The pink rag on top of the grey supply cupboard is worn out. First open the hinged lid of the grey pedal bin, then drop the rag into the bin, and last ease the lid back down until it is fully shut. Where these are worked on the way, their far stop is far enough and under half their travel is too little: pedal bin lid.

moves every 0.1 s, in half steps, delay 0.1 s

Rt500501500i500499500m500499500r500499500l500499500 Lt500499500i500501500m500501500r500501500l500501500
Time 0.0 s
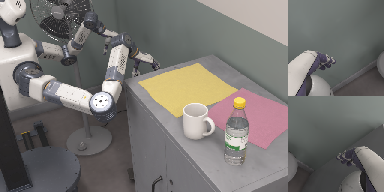C533 R490712631500600500590500543096t515488623i521606624m504606625r487607622l472604602e451699547 L447721718500600500410500457096t515512623i521394624m504394625r487393622l472396602e376733736

R501482496501498503500t500505501i500495501m500495500r500495500l500497502 L497508497501502498500t500489501i500512501m500512500r500512500l500509505e489504507
R505454491504496506500i500494501 L491522490502502494500t500488501i500514501r500512500l500508504e473508520
R511420483507496509500t500504501m500495500r500495500 L484536485501504492500t500486501i500513500m500512500r500512500e459518523
R514402475508494512500t500506501i500497500m500500501l500498501 L480542484502504490500t500487500i500512500m500512500r500512500l501511503
R519390467510496514500t500501500i499500500m500498500 L479546483502506490500t500488500i500512500m500512500r500512500l500513502
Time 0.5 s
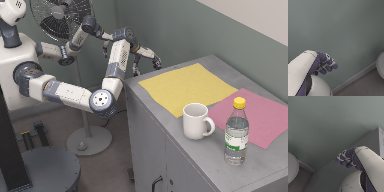C533 R491702629496600503589502545091t515493624i521599625m504601625r488601622l472601604e451697548 L445726716504600501409504459073t515497625i521411625m504408625r488407622l473407608e371734738

R525386456510500514500i500501500 L477554481502506488500t500489500i500506500m500512500r500512500l500511501
R531390447508504512500 L476560478501506485500t500496500i500505500m500505500r500505500
R537396437507508509500e497434497 L474562479502506484500t500497500i500504500m500505500r500504500
R543408426506516507500e493438491 L472564479502508484500t500501500i500501500m500501500
R550418414505524504500e486436482 L472564479502508484500t500493499i500503499m500503499r500502500
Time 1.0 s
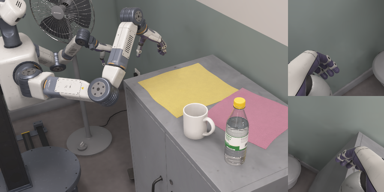C533 R498677618486599510590508544090t515494624i521600625m504599625r488600622l472600605e452684550 L440739711515599503408515463049t515486624i521422625m504421625r488421622l473420610e358744738

R553434407504530501500e483448478 L472566477502508484500t499500500i500501500m500501500e413544488
R555448399503534499500e481458476 L474564479503506482500t500494500i500504500m500502500e410542483
R554464397500540496500 L471564480503508482500t500501500i500499500m500500501e405534485
R554476397498542493500 L471566480501508481500i500499500
R552488402495544492500 L472568483501508481500m500499500
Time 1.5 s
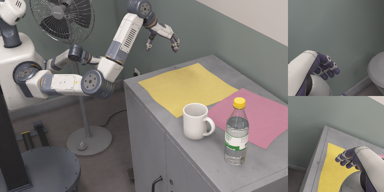C533 R511663596489598516598508518090t515494624i521600625m504599625r488600622l472600605e449673545 L434754706529596503409529470044t515482624i521424625m504423626r488422622l473420610e337754736

R548498407495542492500 L473568486501508479500
R544506412492544493500 L473566487502508477500
R543510414490544492500 L472566489502508477500
R541514419488542493500 L473562492502508477500
R539520421488542493500 L475558497502510477500
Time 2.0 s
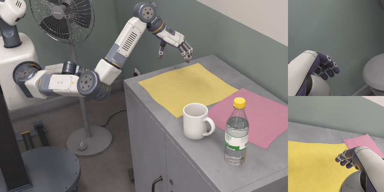C533 R523663574501599512598502483090t515494624i521600625m504599625r488600622l472600605e446671541 L428769702545589502414545476046t515484624i521423625m504422625r488422622l473420610e314757732

R537524420488542493500 L478552502501510479500
R536526422487542495500 L480542507501508481500
R536526428487540495500 L484532513502506484500
R533526436488536498500 L487522518505506487500
R526524443488532498500 L490512520507506492500
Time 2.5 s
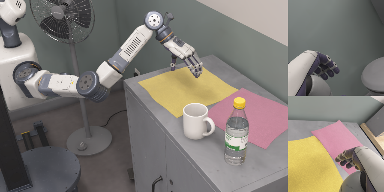C533 R532669555507600501587494451090t515494624i521600625m504599625r488600622l472600605e446671539 L424779704559581501420558483046t515484624i521423625m504422625r488422622l473420610e298756726

R522520453490528498500 L493502519507504498500e492486516
R515514467492520499500 L497498514e501488520
Le503492514
hold
hold
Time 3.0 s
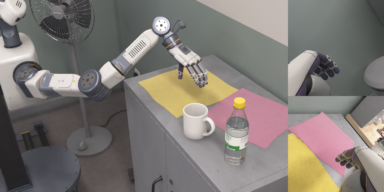C533 R536673547507600494578491438090t515494624i521600625m504599625r488600622l472600605e447671541 L423780707560580502421560487046t515484624i521423625m504422625r488422622l473420610e295754728

hold
B500499500
B500492503
B500479509
B500465515
B500452520
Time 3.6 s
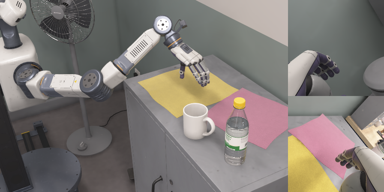C533 R539672546508600494579490439090t515494624i521600625m504599625r488600622l472600605e449671539 L423780704560580503421560486046t515484624i521423625m504422625r488422622l473420610e296754725

B499443523
B497436527
B496435527
B495436527
B495440525
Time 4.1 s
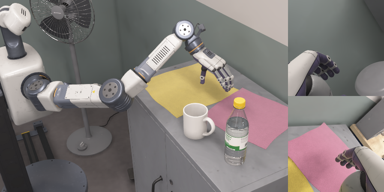C533 R558672535508600495584491446090t515494624i521600625m504599625r488600622l472600605e468671523 L429780683560580509423560479046t515484624i521423625m504422625r488422622l473420610e299754695

B494447522
B494459517
L499500502 B496472512
B498486507
hold
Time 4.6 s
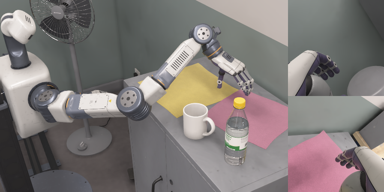C533 R571673529508600496587491452090t515494624i521600625m504599625r488600622l472600605e484671509 L433780668559580513424560474046t515484624i521423625m504422625r488422622l473420610e303754668

L499500502500500500500
hold
L500500500
hold
hold
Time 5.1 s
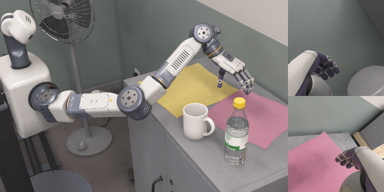C533 R571672530508600495587491452090t515494624i521600625m504599625r488600622l472600605e484671509 L432780668559580513424560474046t515484624i521423625m504422625r488422622l473420610e303754668

hold
hold
R507512488
R514526475500502500500
R529550458501504503500
R538564450504504506500
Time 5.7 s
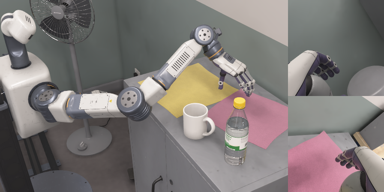C533 R572674528508600495587490452090t515494624i521600625m504599625r488600622l472600605e484672508 L432780668559580513424560474046t515484624i521423625m504422625r488422622l473420610e303754667

R537570454505504508500
R530568466505504508500
R518556481505504508500
R511546489504502506500
R504526495503502503500
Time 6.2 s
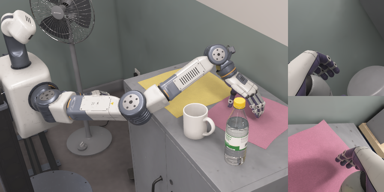C533 R579690519502600499586498449090t515494624i521600625m504599625r488600622l472600605e485676509 L432780668559580513424560474046t515484624i521423625m504422625r488422622l473420610e303754667

hold
hold
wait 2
Rt500506500i500495500m500494500r500495500l500499500
hold
Rt500506500i500496500r500495500l500501500
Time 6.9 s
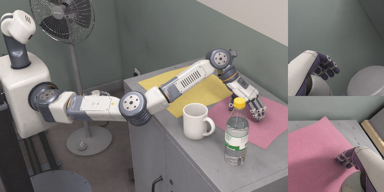C533 R580692518501600500586499448088t515495624i521598626m504599625r488598622l472600605e485677509 L432780668559580513424560474046t515484624i521423625m504422625r488422622l473420610e303754667

Rt500507500i500495500m500494501r500495500l500494503
Rt500507500i500495500m500494501r500495500l501483505
Rt500507500i500495500r500495500l500499500
Rt500506500i500495500m500494500r500495500l500498501
Rt500506500i500495500r500495500l500492501
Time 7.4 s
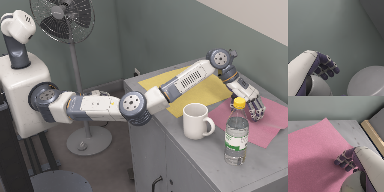C533 R580692518501600500585499448072t515504624i521590625m504593625r488590622l472589608e485677509 L432780668559580513424560474046t515484624i521423625m504422625r488422622l473420610e303754667

Rt500506500i500495500m500495500r500495500l501489502
Rt500506501i500495500m500495501r500495500
Rt500506501i500495500m500495501r500495500l500496500
Rt500505500i500495500m500495500r500495500l500496500
Ri500495500m500495500r500495500l500496500
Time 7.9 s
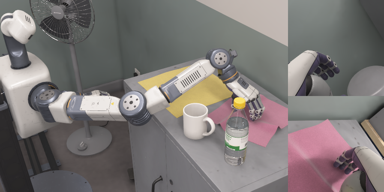C533 R580692518501600500585499448059t515511625i521583625m504587625r488582622l473581609e485677509 L432780668559580513424560474046t515484624i521423625m504422625r488422622l473420610e303754667

Rt500504500i500495500m500495500r500495500l500496500
Rt500504500i500495500m500495500r500495500l500496500
Rt500504500i500495500m500495500r500495500l500496500
Rt500505500i500495500m500495500r500495500l500496500
Ri500495500m500496500r500495500l500496500
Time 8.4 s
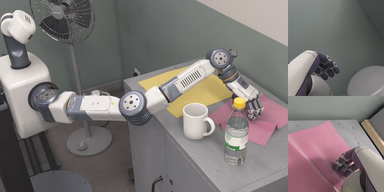C533 R580692518500600500585500448048t515515624i521576625m504580625r488574622l473574609e485677509 L432780668559580513424560474046t515484624i521423625m504422625r488422622l473420610e303754667

Rt501505500i500495500m500496500r500495500l500495500
Rt501505500i500495500m500496500r500495500l500495500
Rt500505500i500495500m500496500r500495500l500495500
Rt500505500i500495500m500496500r500495500l500495500
Rt500505500i500495500m500496500r500495500l500494500
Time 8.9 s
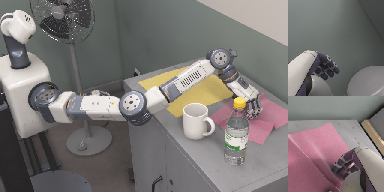C533 R580692518500600500585500448037t515519624i521569625m504574625r488566622l472567609e485677509 L432780668559580513424560474046t515484624i521423625m504422625r488422622l473420610e303754667

Rt500506500i500495500m500496501r500495500l500494500
Rt500506500i500494500m500496501r500495500l500494500
Rt500506500i500494500m499495500r500495500l500494500
Rt501506500i500494500m499495500r500495500l500494500
Rt501507500i500494500m500495500r500495500l500494500
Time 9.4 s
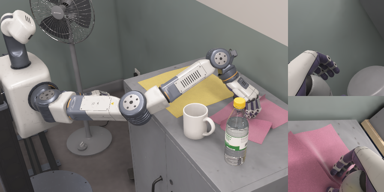C533 R580692518500600500585500448023t514526625i521561626m504567625r488558622l472558609e485677509 L432780668559580513424560474046t515484624i521423625m504422625r488422622l473420610e303754667

Rt501507500i500494500m500495500r500495500l501494500
Rt500507500i500493500m500495500r500494500l501495500
Rt500507499i500493499m500495500r500494500
Rt500508499i500492498m500495500
Rt500508499m500495500
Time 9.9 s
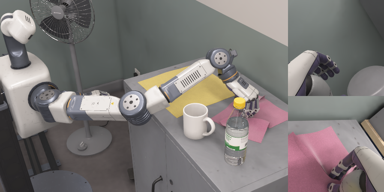C533 R580692518500600500585500448007t515533625i521553626m504559625r488549622l473549610e485677509 L432780668559580513424560474046t515484624i521423625m504422625r488422622l473420610e303754667

Rt500502500m500495500
Ri500498499m500494499
Rt500501499m500494499
Rm500494499
Rm500494499
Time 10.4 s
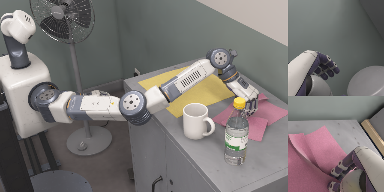C533 R580692518500600500585500448002t515535625i521552626m504552626r488547622l473549610e485676509 L432780668559580513424560474046t515484624i521423625m504422625r488422622l473420610e303754667

Rt501515495i499493497m501497498
Rt503527490i498487495m501495497
Rt504536484i498482492m501493495
hold
hold
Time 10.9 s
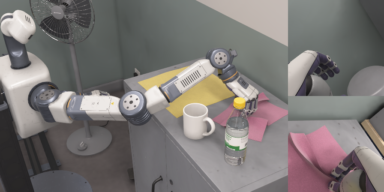C533 R580692518500600500586500448000t515536625i520551626m504551625r488547622l473549610e485677509 L432780668559580513424560474046t515484624i521423625m504422625r488422622l473420610e303754667

Ri499481491m501491495
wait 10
R503506497
hold
hold
hold
hold
hold
hold
hold
hold
hold
R501506498
hold
hold
hold
hold
hold
hold
hold
hold
hold
R499486497499498497500 L500504500501502498500
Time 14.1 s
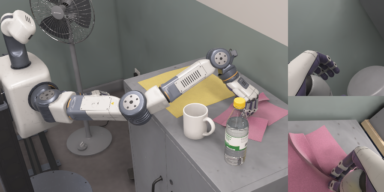C533 R580692518500600500585500448000t515537625i521551626m504552625r488547622l473549610e485676509 L432780668559580513424560474046t515484624i521423625m504422625r488422622l473420610e303754667

R497464497497494492500 L500508500501502496500
R494434500494490487500 L498512499502504494500
R489414502493488485500 L498512499503504493500
R483396511492486482500 L497514501503504493500
R477390517491482479500m501490495 L497516501504504491500
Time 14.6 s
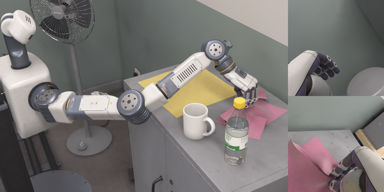C533 R579679518509600497588491454000t515537625i521552626m504552625r488547622l473549610e484674507 L432782668562577512426563477046t515484624i521423625m504422625r488422622l473420610e302754665

R470388527491480477500 L497518501504506489500
R462390537491478477500 L496522499506508489500
R457398550494476481500 L496522499505508487500
R451408563494474483500 L496524500505508487500
R444422573495474485500 L496526500505508487500
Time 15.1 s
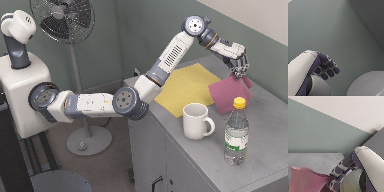C533 R571654526527596494592473471000t515537625i521552626m505552626r488547622l473549610e481668504 L432786668570571512431571484046t515484624i521423625m504422625r488422622l473420610e300758654

R440432580497472486500 L497528501506510485500
R437448587498472489500 L498528499506510485500
R435458593499472491500 L496528499506510485500
R431470596498474495500 L496526499506510485500e524518447
R431478598499474497500 L498524499504510484500e528518455
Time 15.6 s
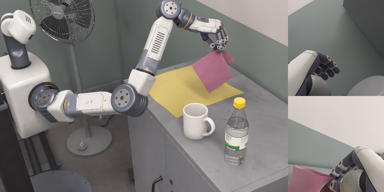C533 R557640546537593499592463492000t515537625i521552626m505552626r488547622l473549610e481665504 L431792668578562509439579493046t515484624i521423625m504422625r488422622l473420610e303764639

R431486598498474499500 L500524500504510484500e530516466
R433494598498476499500 L500522500503510486500e530514477
R433500598497476501500 L501524498503510486500e529512485
R432506600499476504500 L501522496503510486500e529512492
R431510598499476504500 L501522496504510484500e527510502
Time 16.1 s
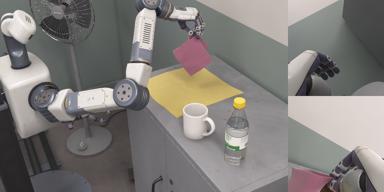C533 R540637569538592505591461512000t515537625i521552626m505552626r488547622l473549610e482663509 L431797667586551504449586500046t515484624i521423625m504422625r488422622l473420610e310767631

R431512598499478504500 L501520496504510484500e526508510
R431516598496478505500 L503520497504510484500e525506518
R431520598496478505500 L506520496504510484500e526506521
R431524598495478507500 L506520496503510486500e528506523
R431526596495478507500 L507518494505510487500e528506523
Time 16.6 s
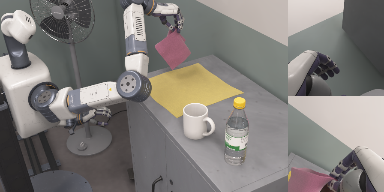C533 R523641593534594509589465529000t515537625i521552626m505552626r488547622l473549610e484661519 L432801666592539499461592507046t515484624i521423625m504422625r488422622l473420610e317769633

R431526596495478507500 L509516493505508487500e528504523
R431530596495478507500e500484549 L512514490505508487500e528504521
R431532596493480506500 L516510487505506491500
R433532592493480506500 L520506486507504494500
R435532587493482506500 L523502485507502498500
